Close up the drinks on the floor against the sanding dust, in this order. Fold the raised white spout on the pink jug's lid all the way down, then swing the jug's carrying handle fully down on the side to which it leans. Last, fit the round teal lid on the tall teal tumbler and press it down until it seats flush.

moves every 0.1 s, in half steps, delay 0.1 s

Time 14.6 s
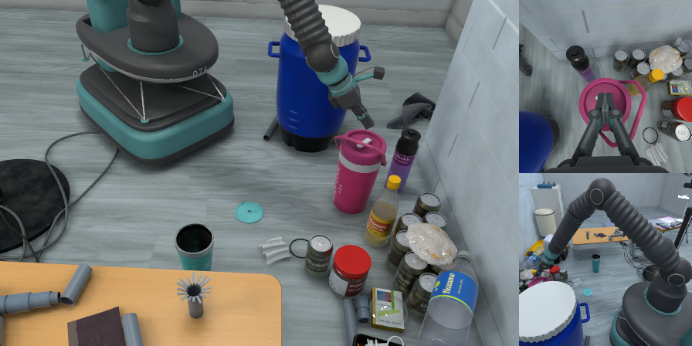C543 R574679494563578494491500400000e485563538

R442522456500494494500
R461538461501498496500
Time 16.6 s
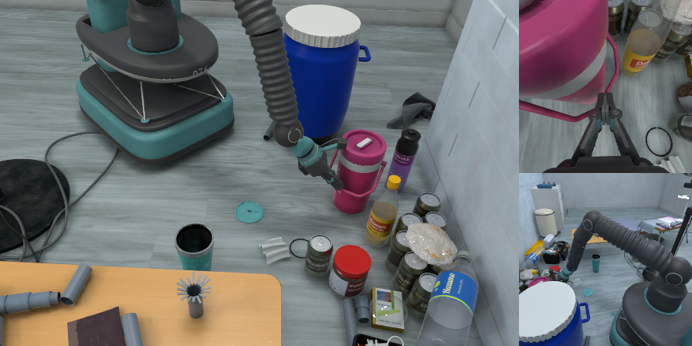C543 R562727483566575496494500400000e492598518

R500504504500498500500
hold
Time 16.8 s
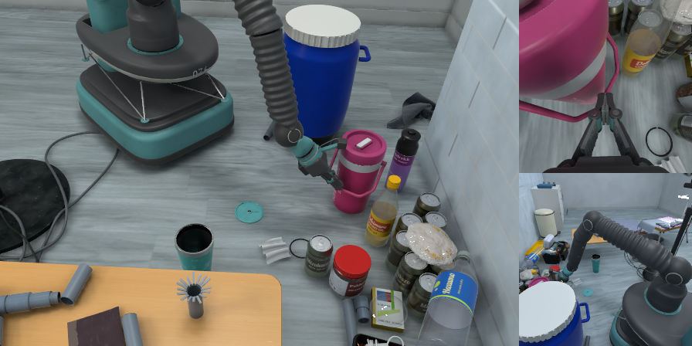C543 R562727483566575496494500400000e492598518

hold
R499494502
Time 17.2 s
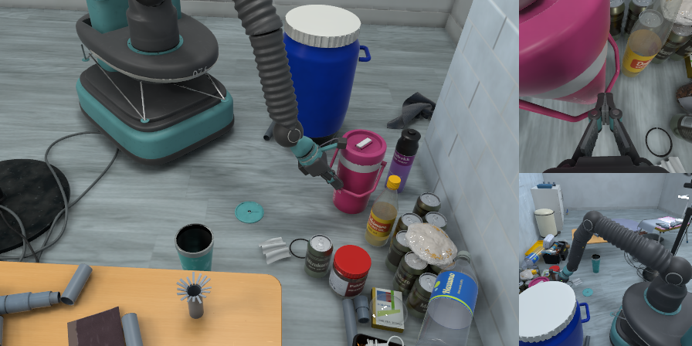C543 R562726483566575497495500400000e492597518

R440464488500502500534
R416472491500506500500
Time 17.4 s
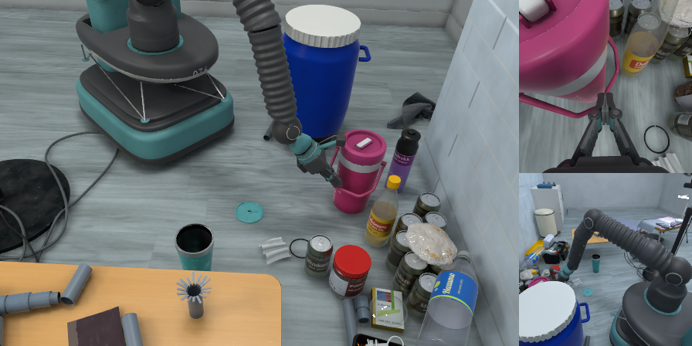C543 R558722483566575497495500400000e488592517

R402484498502510501540
R395502504501516503540
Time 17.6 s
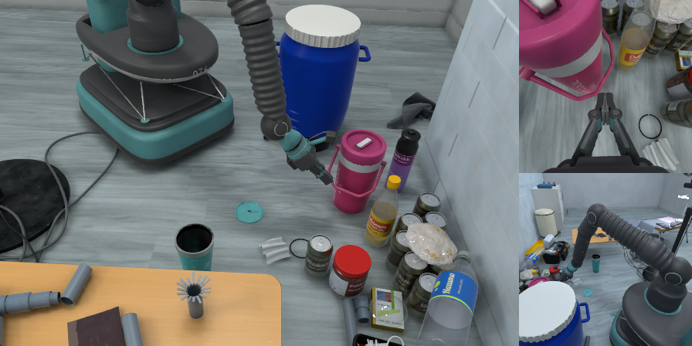C543 R549720482566575495492500400000e483588516

R394516508501522503540
R394528513501524503540
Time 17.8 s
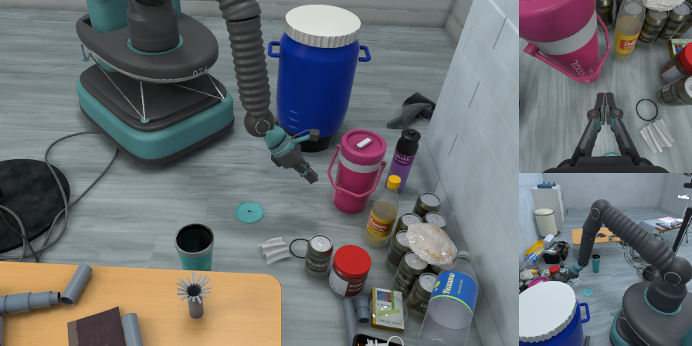C543 R538720483565575491486500401014e479586514

R397532511501524503540
R399538512500524504540
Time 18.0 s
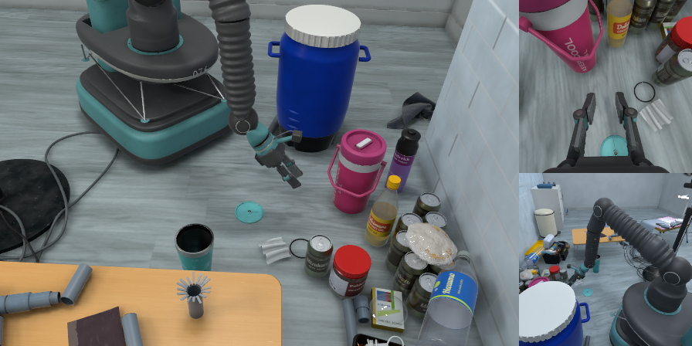C543 R526723484564576485477501403053e476586511

R401544511500522504534
R405550512501522503500
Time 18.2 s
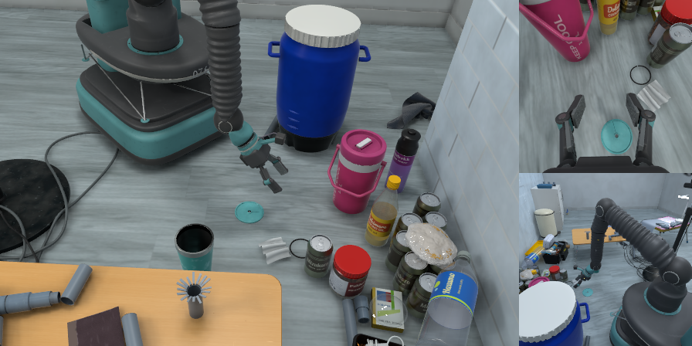C543 R516727485561577480469500405083e472588508

R408552511501522503500
R415550510501520503500
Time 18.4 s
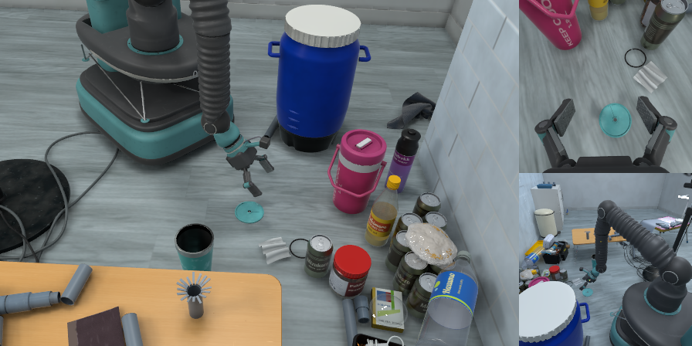C543 R506733487559577476461501408096e469593504

R426544508499516502500
R448532506499512502500
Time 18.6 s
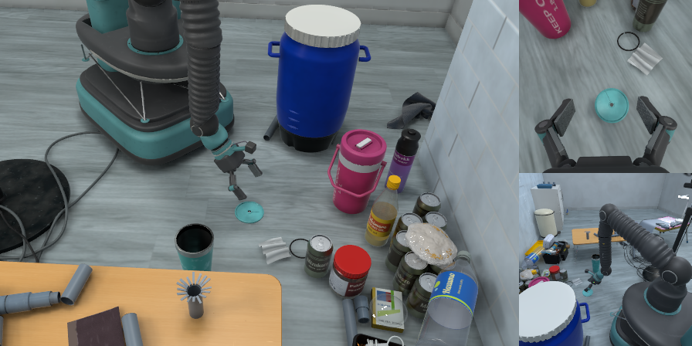C543 R497738488557577472455501411096e465597500

R468520505499508502500
R484508502
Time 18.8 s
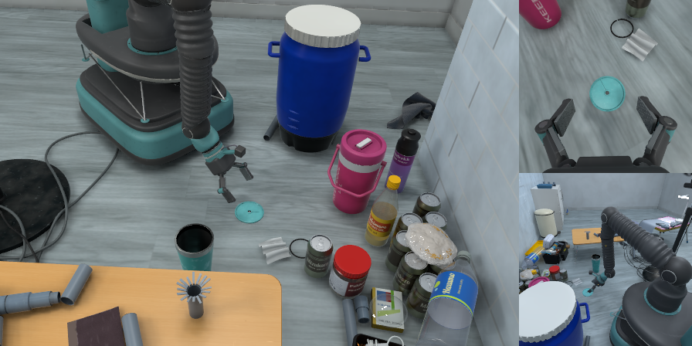C543 R492741488555578470452500413096e464600498

hold
hold
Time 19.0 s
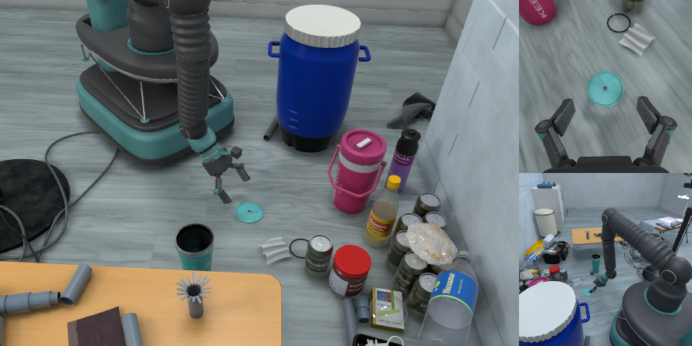C543 R491741489555578469451500413096e463600498

hold
hold
R508510497
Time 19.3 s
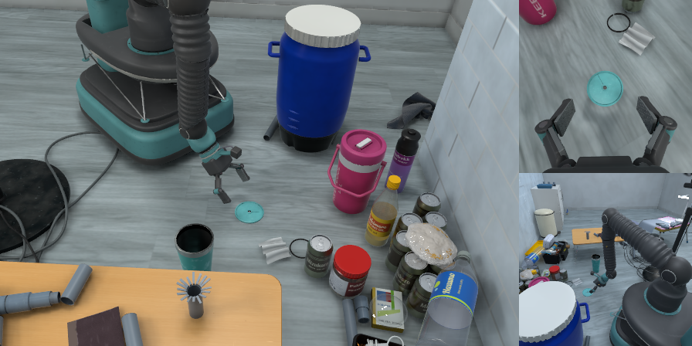C543 R491741489555578469451500413096e463600498

R518520492
R531538486
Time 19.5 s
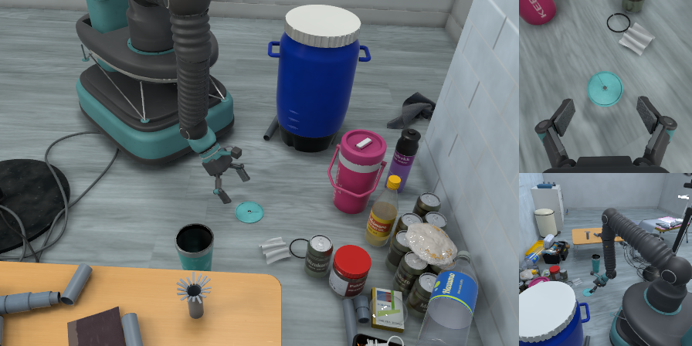C543 R492743488555578469451500413096e465602498

R540550481
R535550481
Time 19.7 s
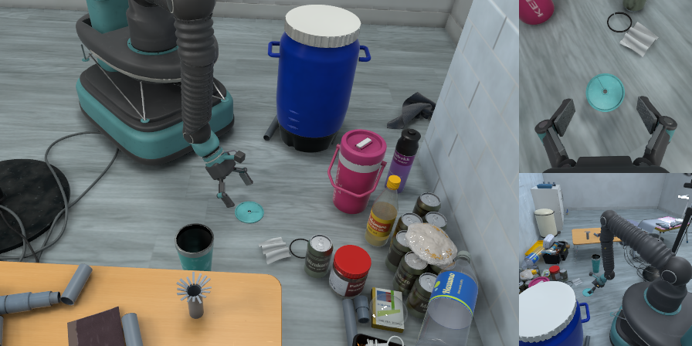C543 R496747486555578469451500413096e468607498

R527542487
R516532491
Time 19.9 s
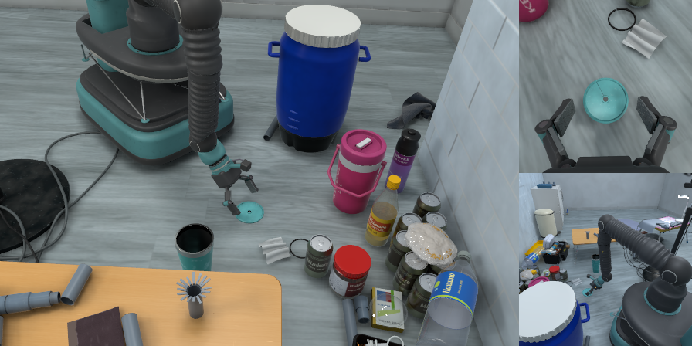C543 R499752484555578469451500413096e470612498

R511526494
R506514496
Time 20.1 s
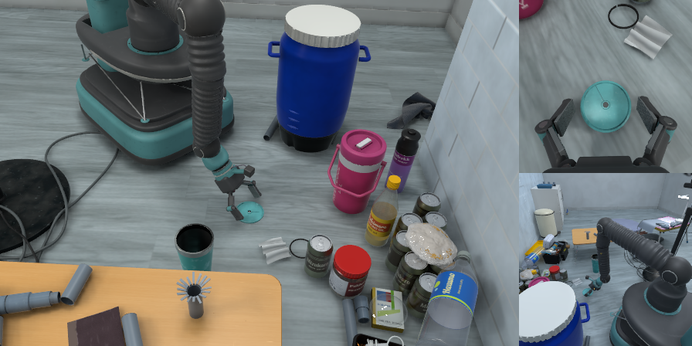C543 R501755484555578469451500413096e471614498

hold
hold
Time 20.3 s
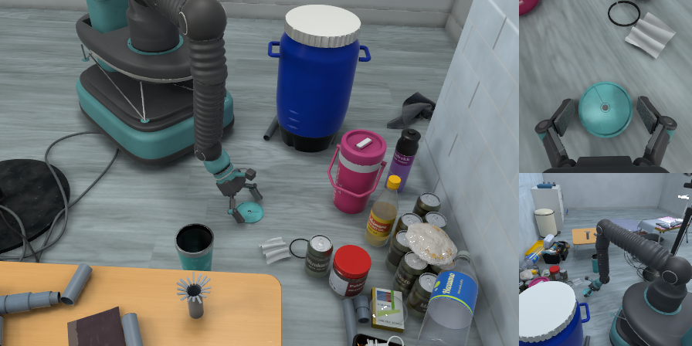C543 R501757483555578469451500413096e471615498

R499500502500500500479
hold
R500500500
hold
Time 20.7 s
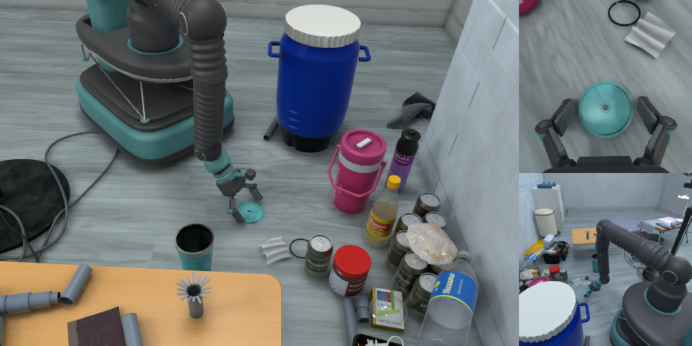C543 R501757483555578469451500413096e471615498

hold
hold
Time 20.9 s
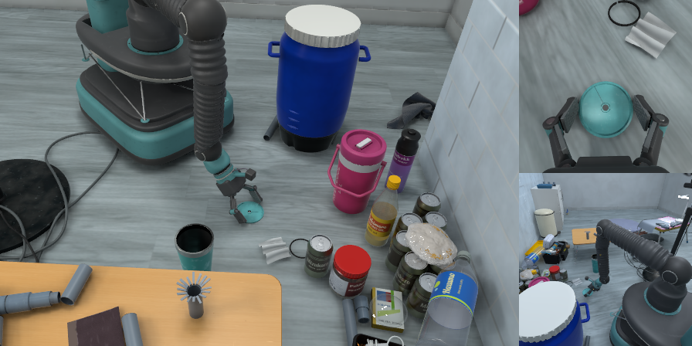C543 R501757483555578469451500413085e471615498

hold
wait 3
R500488500
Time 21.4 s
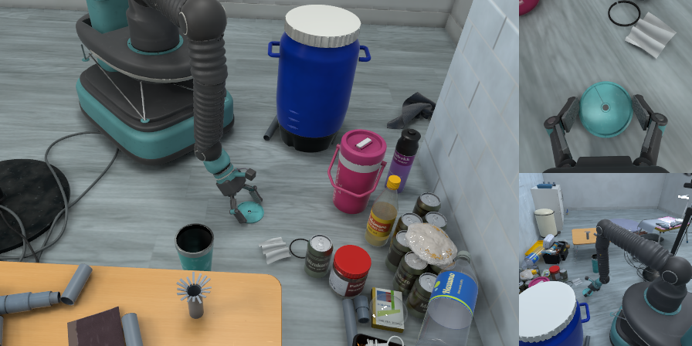C543 R501757483555578469451500413085e471615498

R499472497
R491450486500502500500
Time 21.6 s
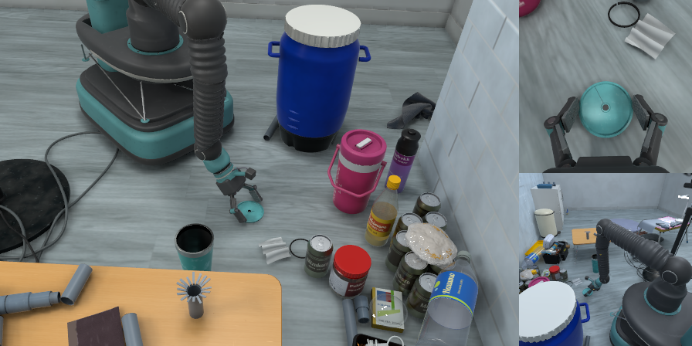C543 R501754483555578469451500413085e471612499

R480434469
R469422454500502500500
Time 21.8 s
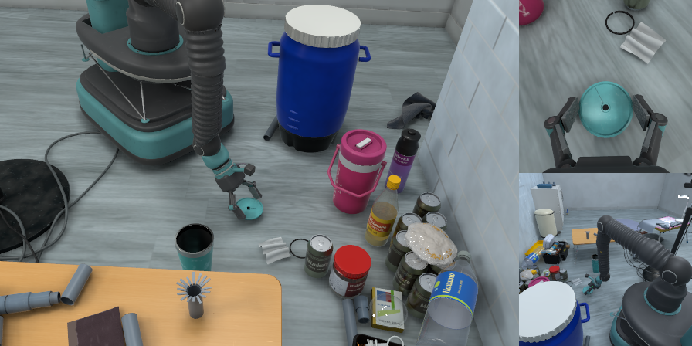C543 R499747480554578468450500413085e468606499

R460418442500502500500
R456418436500504500500
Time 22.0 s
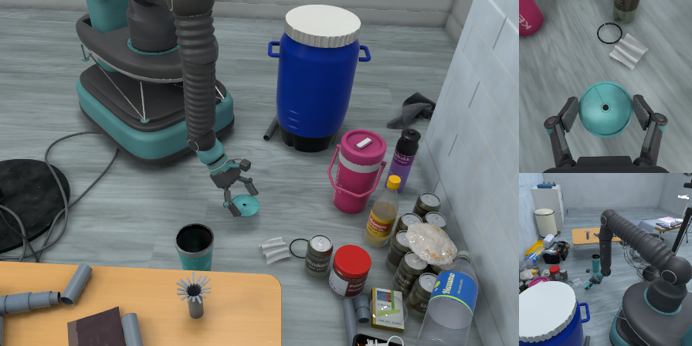C543 R495739475554578468449500414085e462597498

R455420433
R457420434500504500500
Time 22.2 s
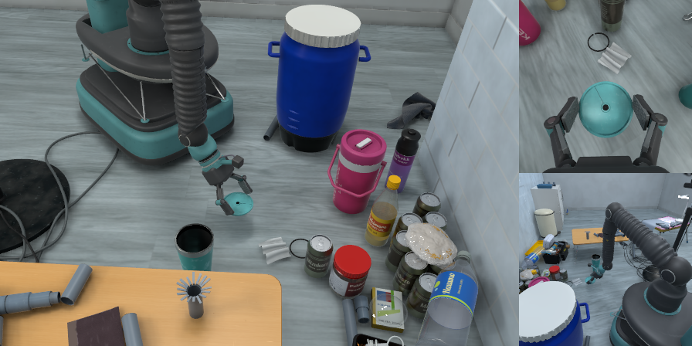C543 R490730468554578467448500414085e455590499

R457418434
R457418434500504500500
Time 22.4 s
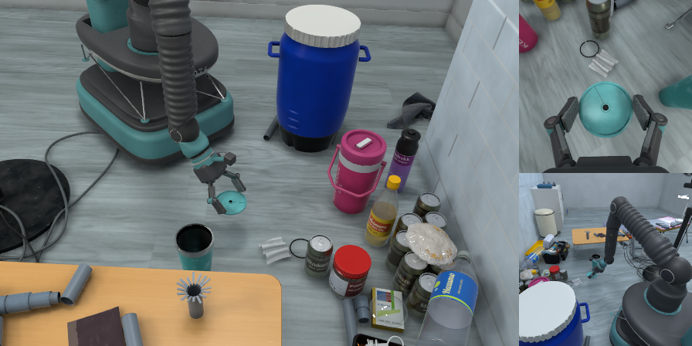C543 R486722461553578467447500415085e449583500

R454420435
R453422433500504500500
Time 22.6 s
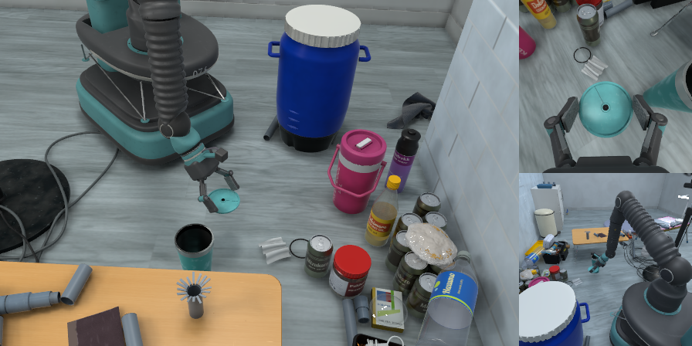C543 R481714454553578466446500416085e443576502

R453428428
R447448421500504500500
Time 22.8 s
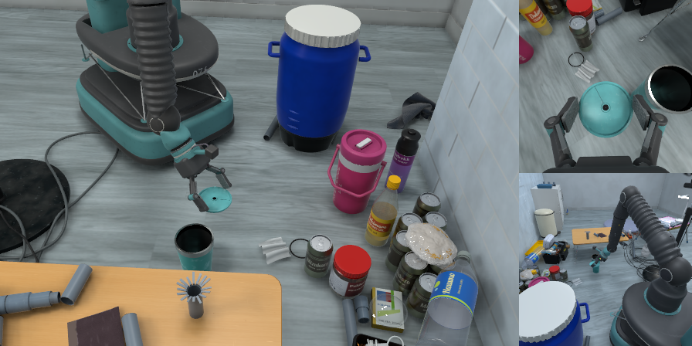C543 R476706447553578466445500416085e438572504

R443470416500504500500
R443488416500506500500
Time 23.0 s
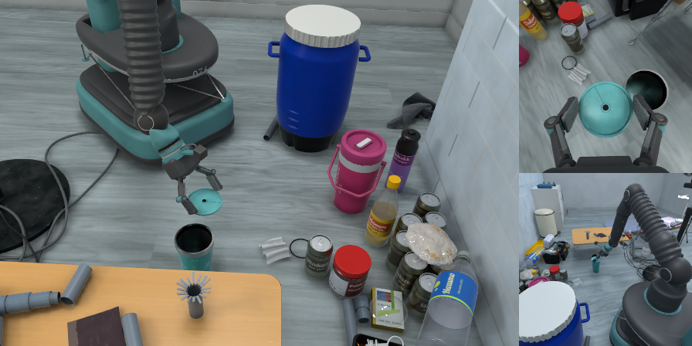C543 R470702438552578465444500417085e434572504

R450500425
R463506447499504502500
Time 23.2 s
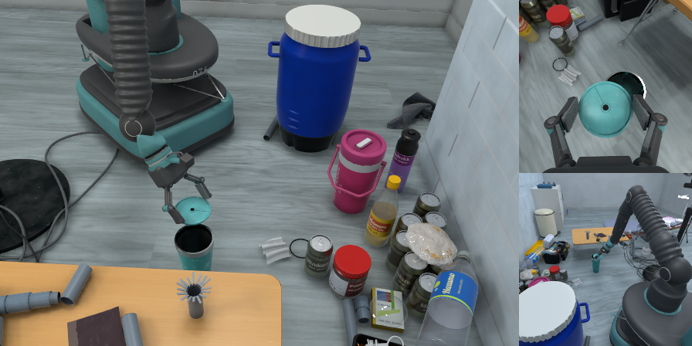C543 R464702430552578464443501418085e430575501

R476504467
R489502483
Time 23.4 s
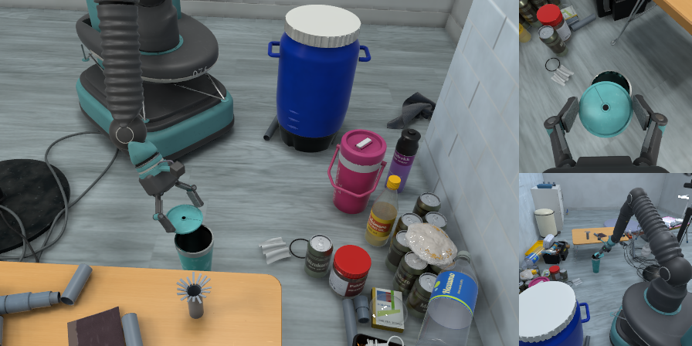C543 R461703426551578464442500419085e428576500

hold
hold
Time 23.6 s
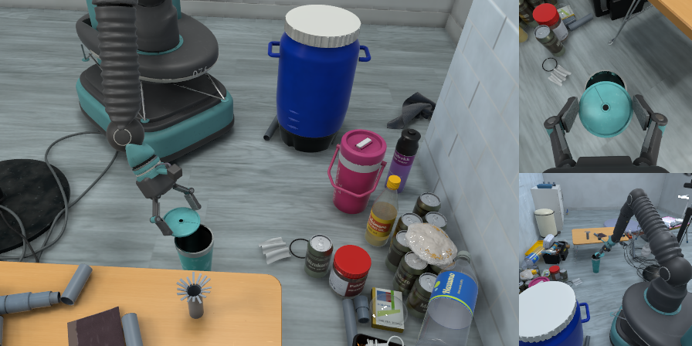C543 R461703426551578464442500419085e428577500

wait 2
R508504495
R517508489
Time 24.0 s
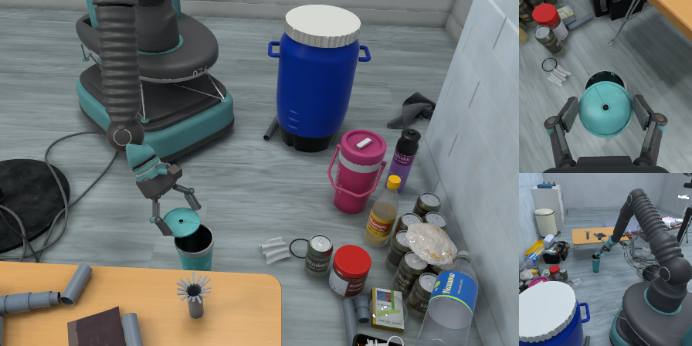C543 R461703426551578463442500419085e428577500

R531518482
R537522476
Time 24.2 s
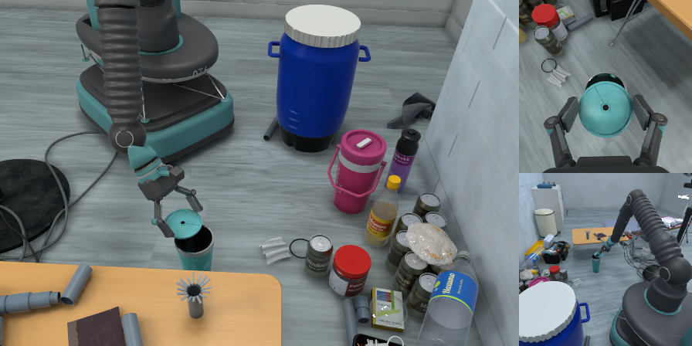C543 R463704424551578463442500419085e430579499

R531526480
R518524488
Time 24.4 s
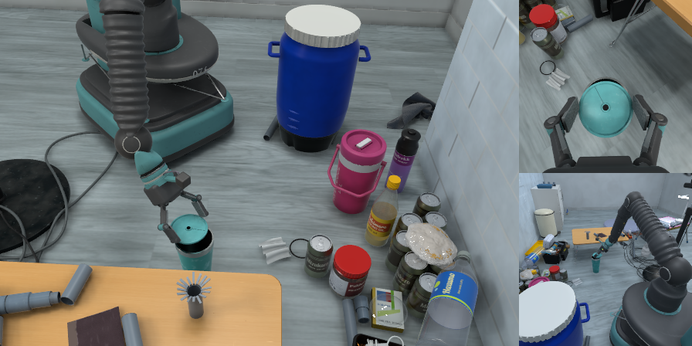C543 R467707421551578464442500419085e433583497

R507524494
R503522499
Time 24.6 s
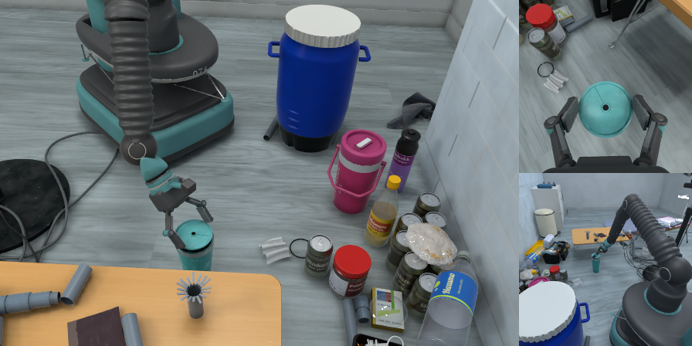C543 R469710420551578464442500419085e433585496

R500520500
R499522502
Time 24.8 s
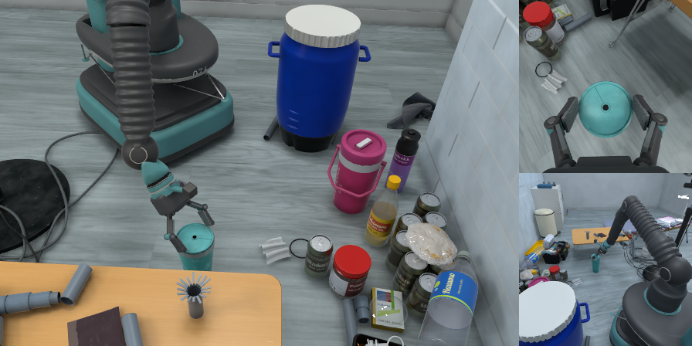C543 R469711420551578463442500419085e433586495

hold
hold
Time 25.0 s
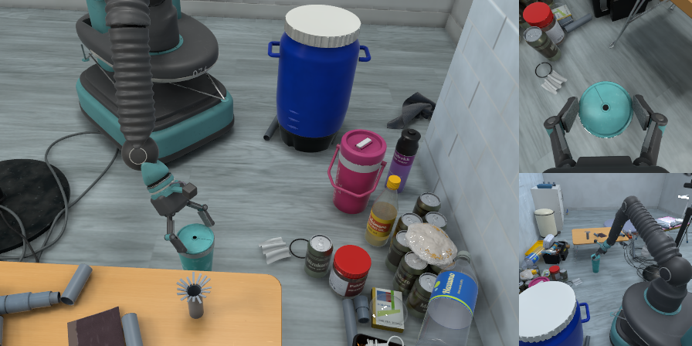C543 R469711420551577463442500419085e433586495

R499512502
R499504502
R499494502
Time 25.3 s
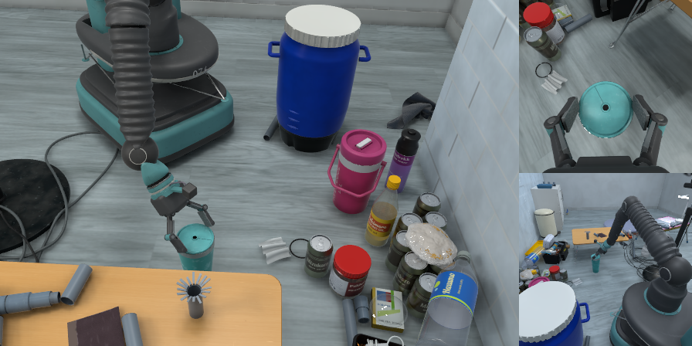C543 R469711420551578463442500419085e433586495

R499488502
R500486500
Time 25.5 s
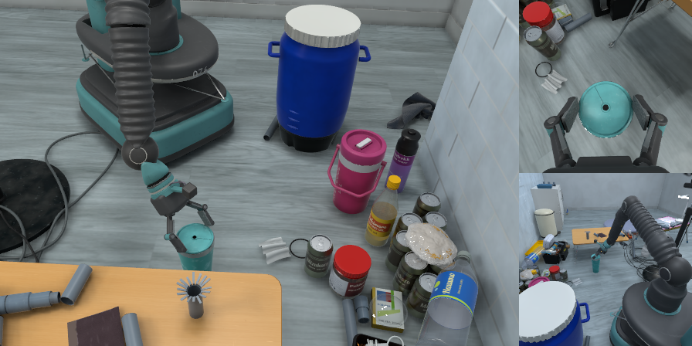C543 R468710420551578463442500419085e433585496

hold
hold
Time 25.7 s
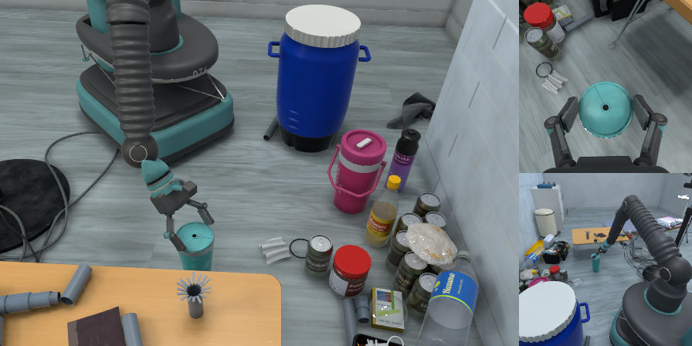C543 R468709420551578464442500419085e433585496

hold
R500502500
R500506500
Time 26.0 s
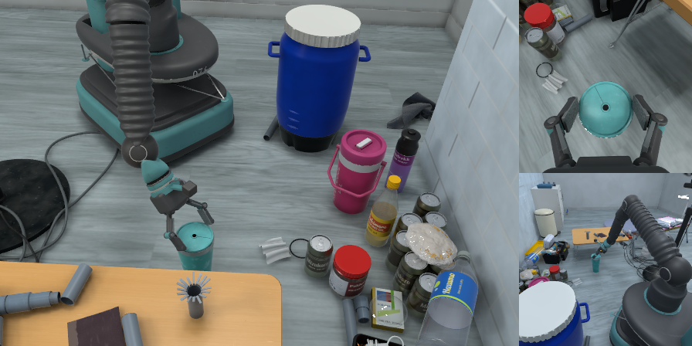C543 R468709420551578463442500419085e433585496

R499508502
R499506502500500500511
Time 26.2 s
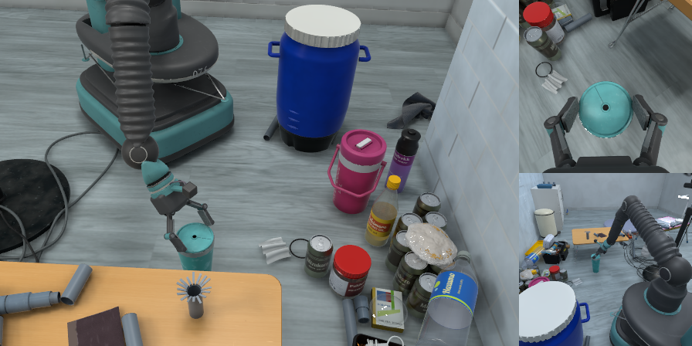C543 R469711420551578464442500419085e433586496

hold
R500502500
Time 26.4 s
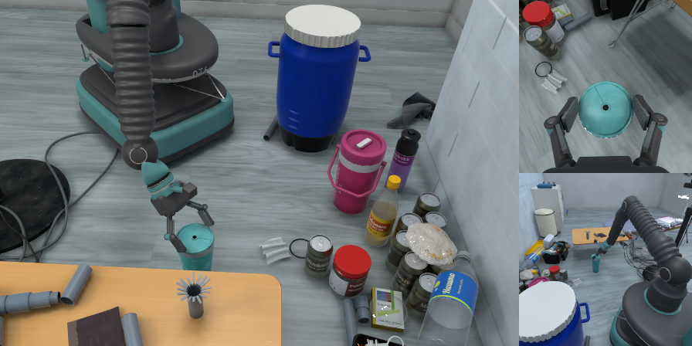C543 R468711420551578464442500419086e433586496

hold
hold
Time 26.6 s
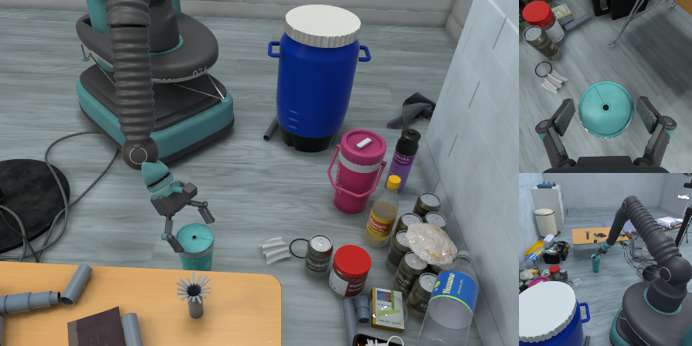C543 R469711420551578464442500419096e433586496

hold
R500498500
R500486500
R498470499
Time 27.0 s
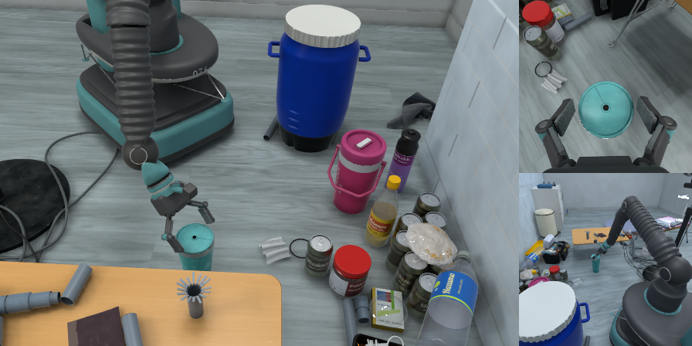C543 R469711420551578464442500419096e433585496

R489446496
R479426494
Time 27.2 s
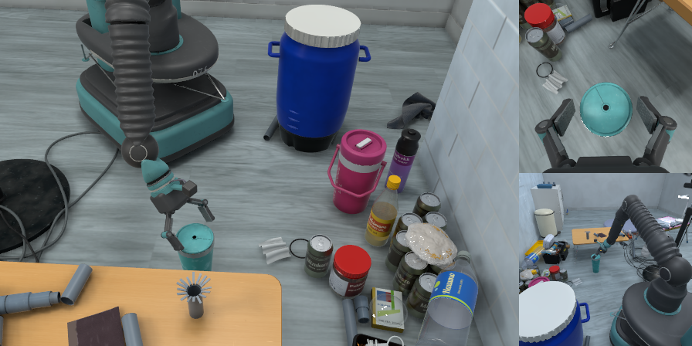C543 R468707420551578464442500419096e432582498

R471412491
R468414490
